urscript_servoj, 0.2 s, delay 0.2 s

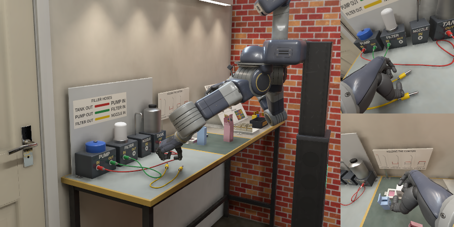R joints 82 44 -37 94 73 -92 13, 444 -417 229, 19 62 -76, 96 -29 0, 19, tips 17 23 106, 17 71 108, 6 43 74, -10 40 66, -21 39 60. L joints 55 67 -120 114 13 -59 108, 442 113 43, 8 -33 -94, -97 -23 0, 19, tips 17 -24 107, 17 -71 108, 6 -44 74, -10 -40 66, -22 -39 60. Torso joints 628. Base. Camera -215 1529 534, 41 -89 -18, -91 -42 1
servoj([1.4326, 0.7679, -0.6394, 1.6473, 1.2813, -1.6004, 0.2249]) # right
rq_move(206) # right
set_thumb([0.017, 0.023, 0.106]) # right
set_index([0.017, 0.071, 0.108]) # right
set_middle([0.006, 0.043, 0.074]) # right
set_ring([-0.010, 0.040, 0.066]) # right
set_little([-0.021, 0.039, 0.060]) # right
servoj([0.9657, 1.1658, -2.0977, 1.9970, 0.2330, -1.0259, 1.8791]) # left
rq_move(206) # left
set_thumb([0.017, -0.024, 0.107]) # left
set_index([0.017, -0.071, 0.108]) # left
set_middle([0.006, -0.044, 0.074]) # left
set_ring([-0.010, -0.040, 0.066]) # left
set_little([-0.022, -0.039, 0.060]) # left
set_torso([0.628])
set_base([0.000, 0.000, 0.0000])

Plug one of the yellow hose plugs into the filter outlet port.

servoj([1.4329, 0.7688, -0.6386, 1.6476, 1.2826, -1.6014, 0.2256]) # right
rq_move(205) # right
set_thumb([0.017, 0.023, 0.107]) # right
set_ring([-0.010, 0.041, 0.066]) # right
servoj([0.8898, 1.0864, -2.0752, 1.9460, 0.1841, -1.1307, 1.9551]) # left
rq_move(205) # left
set_thumb([0.017, -0.023, 0.107]) # left
set_index([0.017, -0.070, 0.108]) # left
set_ring([-0.010, -0.041, 0.066]) # left
set_base([0.000, 0.000, -0.0001])
